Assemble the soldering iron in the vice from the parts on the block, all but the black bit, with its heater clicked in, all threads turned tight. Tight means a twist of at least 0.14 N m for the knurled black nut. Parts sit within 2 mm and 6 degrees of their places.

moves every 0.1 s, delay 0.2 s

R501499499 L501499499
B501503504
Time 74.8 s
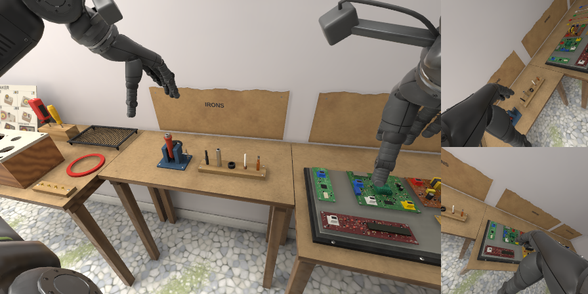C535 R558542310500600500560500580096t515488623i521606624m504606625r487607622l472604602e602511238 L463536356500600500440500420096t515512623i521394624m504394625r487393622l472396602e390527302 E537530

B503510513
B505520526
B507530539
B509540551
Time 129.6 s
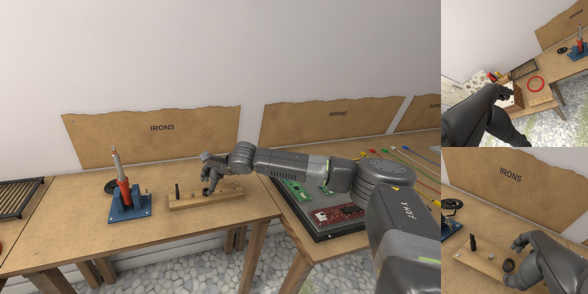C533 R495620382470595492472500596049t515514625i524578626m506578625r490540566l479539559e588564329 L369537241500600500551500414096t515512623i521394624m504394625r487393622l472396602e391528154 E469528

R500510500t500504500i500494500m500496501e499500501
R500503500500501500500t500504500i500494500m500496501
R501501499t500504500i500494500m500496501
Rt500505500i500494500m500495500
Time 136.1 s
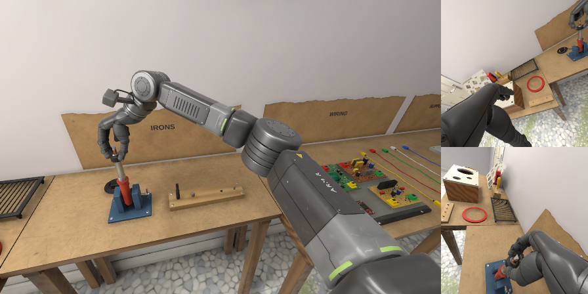C533 R433578363491597476407500536022t515526625i524561626m506565626r490543556l478541551e529549336 L369537241500600500551500414096t515512623i521394624m504394625r487393622l472396602e391528153 E469528

R501524499e503510501
R501516500
R502511500
R502506500
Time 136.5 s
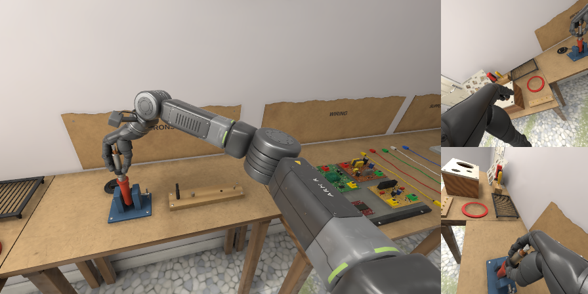C533 R433589363491597476407500536022t514526624i524561626m506565626r490543556l478541551e531554336 L369537241500600500551500414096t515512623i521394624m504394625r487393622l472396602e391528153 E469528

R502505500
R501502500
hold
hold
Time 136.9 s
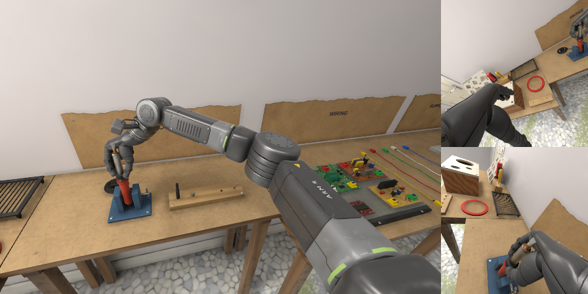C533 R433593363491597476407500536022t514526624i524561626m506565626r490543556l478541551e531556336 L369537241500600500551500414096t515512623i521394624m504394625r487393622l472396602e391528153 E469528

R502500500500506500500t502520495i498489497m500493497
R502500500500513500500t502522493i497488496m500492496
R502500500500524500500t503523493
R503500500500534500500m500491497
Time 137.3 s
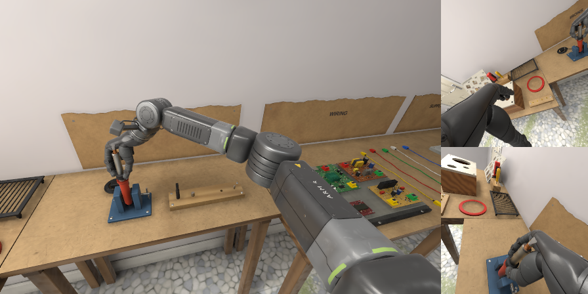C533 R433593363490597477409500541022t514526624i524561626m506565626r490543556l478541551e532556337 L369537241500600500551500414096t515512623i521394624m504394625r487393622l472396602e391528154 E469528

R503500500500541500500t503522493i498488496
R503500500500544500500
R503500500499547500500
R502500499500552500500
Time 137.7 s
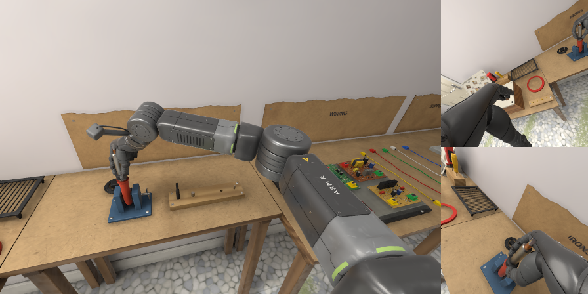C533 R433593363480597484438500579021t514527624i524562626m507566626r490543556l478541551e536552338 L369537241500600500551500414096t515512623i521394624m504394625r487393622l472396602e391528154 E469528

R502500499500555500500
R502499499500556500500e450492483
R502500499500555500500
R502499499500551499500
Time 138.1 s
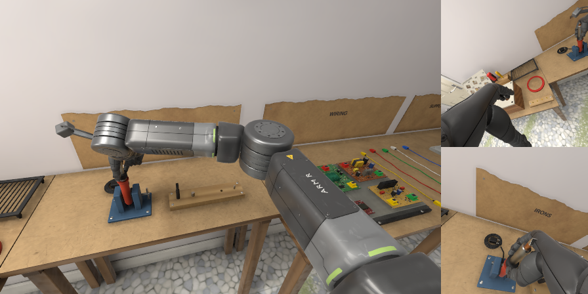C533 R433593364474597499495500600021t514527624i524562626m507566626r490543556l478541551e526549335 L369537241500600500551500414096t515512623i521394624m504394625r487393622l472396602e391528154 E469528

R502500498500543500500
R502500499500535500500
R502499499500524500500
R502499499499513500500
